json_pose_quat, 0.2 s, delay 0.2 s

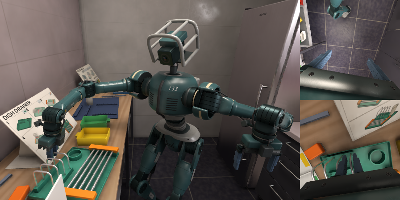R 598 -259 95, 10 -18 -98, -86 -50 0, 18. L 197 460 172, 0 0 -100, -57 82 0, 110. Base. Camera 818 452 604, -74 -57 -35, -62 79 3
{"right": {"position": [0.598, -0.259, 0.095], "rotation": [0.054, 0.863, -0.495, 0.090], "gripper": 0.018}, "left": {"position": [0.197, 0.460, 0.172], "rotation": [0.001, 0.299, -0.954, 0.002], "gripper": 0.110}, "base": [0.000, 0.000, 0.000]}

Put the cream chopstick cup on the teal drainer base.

{"right": {"position": [0.592, -0.266, 0.146], "rotation": [0.055, 0.865, -0.491, 0.093]}}
